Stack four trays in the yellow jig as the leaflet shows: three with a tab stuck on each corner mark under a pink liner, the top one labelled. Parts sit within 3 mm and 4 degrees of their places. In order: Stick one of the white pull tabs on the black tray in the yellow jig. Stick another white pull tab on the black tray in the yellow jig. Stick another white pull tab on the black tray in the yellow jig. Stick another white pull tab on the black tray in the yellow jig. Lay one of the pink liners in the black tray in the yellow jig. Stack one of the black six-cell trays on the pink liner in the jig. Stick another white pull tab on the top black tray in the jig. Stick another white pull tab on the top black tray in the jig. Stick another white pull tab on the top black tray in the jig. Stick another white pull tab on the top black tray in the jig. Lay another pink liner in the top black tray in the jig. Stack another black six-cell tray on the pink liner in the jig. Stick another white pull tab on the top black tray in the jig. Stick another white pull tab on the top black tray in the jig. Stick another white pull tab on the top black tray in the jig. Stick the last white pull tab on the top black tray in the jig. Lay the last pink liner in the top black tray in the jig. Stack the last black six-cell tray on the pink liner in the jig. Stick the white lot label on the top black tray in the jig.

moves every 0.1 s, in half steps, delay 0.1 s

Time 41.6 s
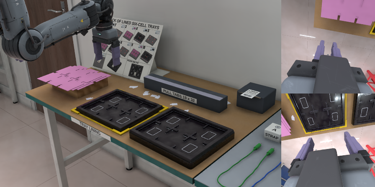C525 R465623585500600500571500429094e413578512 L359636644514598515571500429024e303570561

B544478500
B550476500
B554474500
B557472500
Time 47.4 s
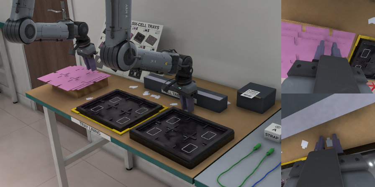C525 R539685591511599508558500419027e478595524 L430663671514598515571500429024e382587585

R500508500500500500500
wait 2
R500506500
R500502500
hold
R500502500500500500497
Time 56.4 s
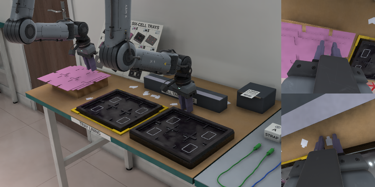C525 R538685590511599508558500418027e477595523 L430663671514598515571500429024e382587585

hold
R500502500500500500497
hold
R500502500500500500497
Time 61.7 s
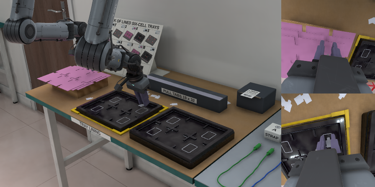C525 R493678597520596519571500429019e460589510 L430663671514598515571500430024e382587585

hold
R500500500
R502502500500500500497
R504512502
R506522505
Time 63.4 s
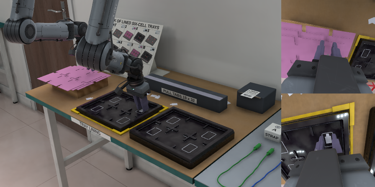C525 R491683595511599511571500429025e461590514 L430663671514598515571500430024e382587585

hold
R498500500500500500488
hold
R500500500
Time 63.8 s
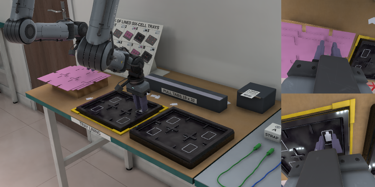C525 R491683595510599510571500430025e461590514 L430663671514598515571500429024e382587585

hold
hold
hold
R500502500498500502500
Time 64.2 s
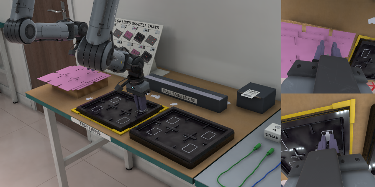C525 R491683595510599510571500429013e461590514 L430663671514598515571500429024e382587585

R500506500489500511500
R500510500482500518500
R502514502487500513500
R500516500493500505500
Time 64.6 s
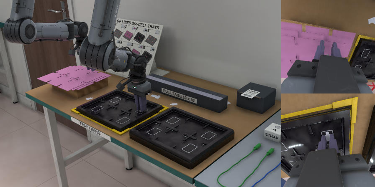C525 R491684595501600501571500429013e463592520 L430663671514598515571500430024e382587585

hold
hold
hold
R498496498500500500515
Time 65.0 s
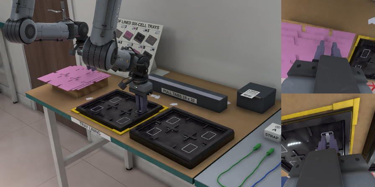C525 R491685595500600500571500429013e463592520 L431663671514598515571500429024e382587585

R500480498500502500500
R516468504502510498500
R531468510502518496500
R543478513502526496500
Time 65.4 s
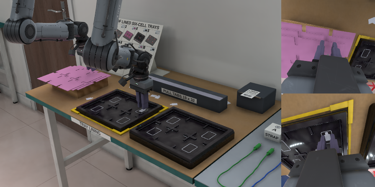C525 R494679595501600501565500424028e465593519 L430663671514598515571500429024e382587585

R551486516504530496500
R556494518505532494500
R558498519503534494500
R558500519503534494500
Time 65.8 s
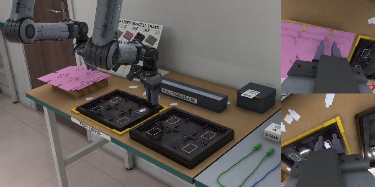C525 R506677599505600503545500411028e465593525 L430663671514598515571500430024e382587585

R558500519503534494500
R558498519501534494500
R556500518501534494500
R556504518501532494500
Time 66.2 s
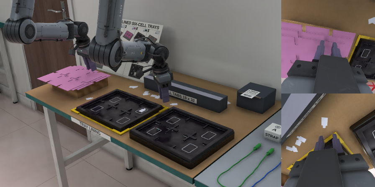C525 R519677603510599502520500402028e468595534 L430663671514598515571500430024e382587585

R553508516501532494500
R543510513501526494500
R527512509500516496500
R514508504500508498500
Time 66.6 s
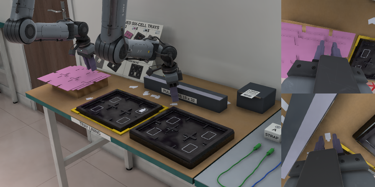C525 R528680606514599500501500400028e472595542 L430663671514598515571500430024e382587585

R504502500
hold
hold
R500516500e507502495
R500532500e511502495
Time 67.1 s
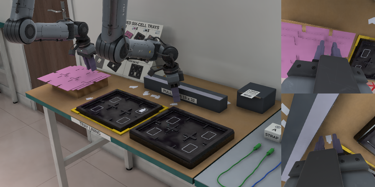C525 R529680606514599500500500400028e472595543 L430663671514598515571500429024e382587585

R502526498e506500499
R502514500
hold
hold
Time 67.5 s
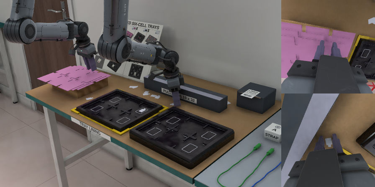C525 R529685606514599500500500400027e473595543 L430663671514598515571500430024e382587585

R498504500500500500497
hold
hold
hold
R498504500500500500497
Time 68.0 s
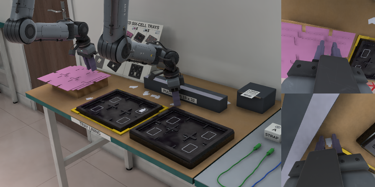C525 R529685606514599500500500400024e473595543 L430663671514598515571500429024e382587585

hold
R498504500500500500497
hold
hold
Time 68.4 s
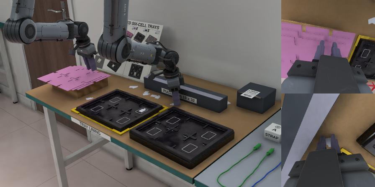C525 R529685606514599500500500400019e473595543 L430663671514598515571500429024e382587585

hold
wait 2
R498504498500500486500
R498504498501500472500
R496504498502500468500
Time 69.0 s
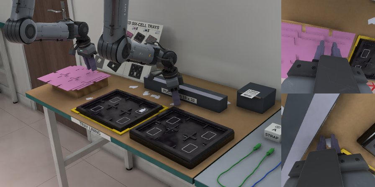C525 R529684606524597500500500400019e472595541 L431663671514598515571500429024e382587585

R496504498499500470500
R498504498500500482500
R498504498
R498494498
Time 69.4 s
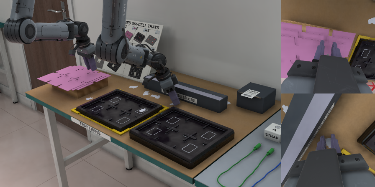C525 R529684606537593500500500400019e471595540 L430663671514598515571500430024e382587585

R496482496500498500500
R485468490500494500500
R468462482500488502500
R445470472500478504500
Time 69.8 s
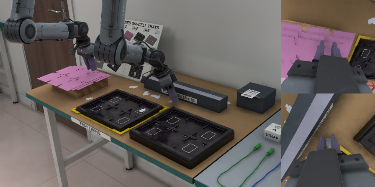C525 R525678604537593502505500400019e469595534 L430663671514598515571500429024e382587585

R430484462500472504500
R419494455498468504500e475484415
R413498452498464504500e480480411
R411500452500462504500e479474413
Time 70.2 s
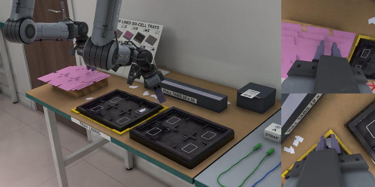C525 R508675595532594510529500404019e463591516 L430663671514598515571500429024e382587585

R409502452500464504500e483472420
R409502452498464504500
R411502452498464504500
R415504454497464506500
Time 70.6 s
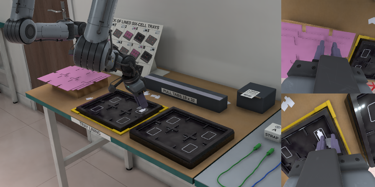C525 R488676585526595517555500416019e460585500 L430663671514598515571500429024e382587585

R422508457498468504500
R439514467498476502500
R458516477498482502500
R481510490
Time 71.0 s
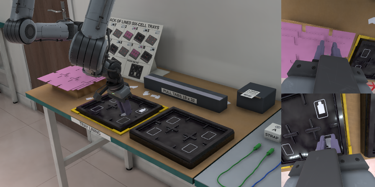C525 R474678577520596519570500429019e459581493 L430663671514598515571500430024e382587585

R494504497500498502500
hold
hold
R502512502500500500497
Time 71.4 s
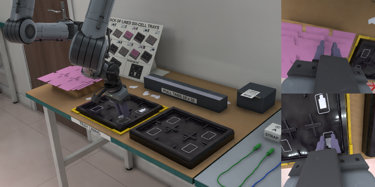C525 R473679577519596519571500429019e459581492 L430663671514598515571500429024e382587585

R504522504
R502522502
R500516500
R500510498
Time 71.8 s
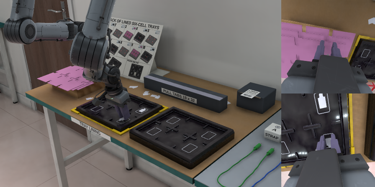C525 R473683577519596519571500429019e460582494 L430663671514598515571500430024e382587585

R502506500500500500506
hold
hold
hold
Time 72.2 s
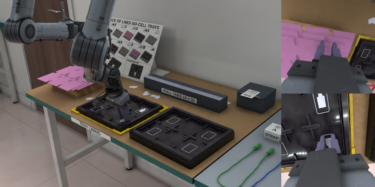C525 R473684577519596519571500429019e460582494 L430663671514598515571500429024e382587585

hold
hold
R498500500498500502500
R493496493489500511500
R487492487482500518500
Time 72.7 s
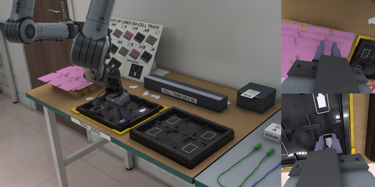C525 R473684577518597518571500429025e460582495 L430663671514598515571500429024e382587585

R491494491487500513500
hold
hold
R500500500500500502488
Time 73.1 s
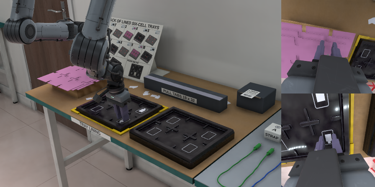C525 R471683576510599510571500429025e459583496 L430663671514598515571500430024e382587585

R500500500
R500500498500500500500
hold
R500500500
